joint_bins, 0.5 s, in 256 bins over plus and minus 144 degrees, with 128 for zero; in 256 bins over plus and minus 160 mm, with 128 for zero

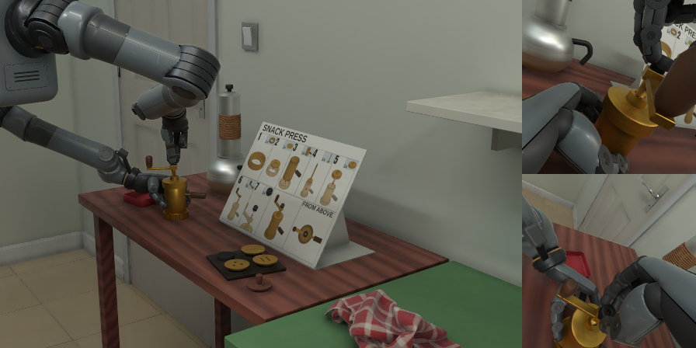R joints 42 64 -75 124 31 -42 44, 478 -81 167, 0 0 -100, 73 68 0, 12, tips 12 32 122, 25 60 123, 6 62 124, -14 43 56. L joints 21 28 -63 84 73 -3 31, 483 -82 43, -14 -87 -47, -99 16 -1, 49, tips 17 -13 123, 26 -78 125, 6 -79 124, -14 -43 57. Torso joints 777. Base. Camera -669 -1480 616, 71 66 -27, 68 -73 0

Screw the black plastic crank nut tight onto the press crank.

126 127 129 128 124 124 134 0 127 128 128 128 128 128 128 128 128 128 128 128 128 128 128 128 128 128 128 92 126 135 132 128 124 129 128 124 129 128 128 128 128 128 128 128
